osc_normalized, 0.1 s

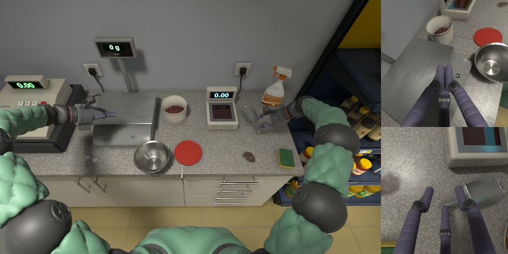R 653 -353 968, 18 57 -80, 82 35 44, 43. L 606 338 1111, 45 -72 -53, -74 -63 22, 2. Camera 50 0 1783, 59 0 -81, -1 -100 0

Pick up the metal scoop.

[0.040, -0.054, -0.032, -0.061, -0.023, 0.078, 0.16, 0.000, 0.000, 0.000, 0.000, 0.000, 0.000, 1.00]
